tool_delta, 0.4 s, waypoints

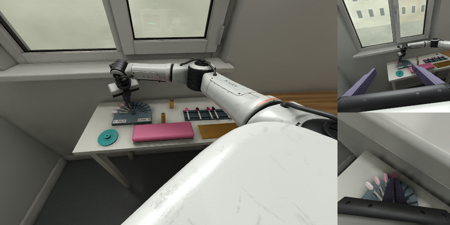R -247 422 524, -24 89 38, 85 0 53, 6. L -347 103 -34, 5 33 94, 100 -2 -4, 128. Base. Head -40 45. Camera 470, 0 71 71, 100 0 0

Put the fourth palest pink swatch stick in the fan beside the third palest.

R495500509500500499494 L500500500 B500500500 E501500
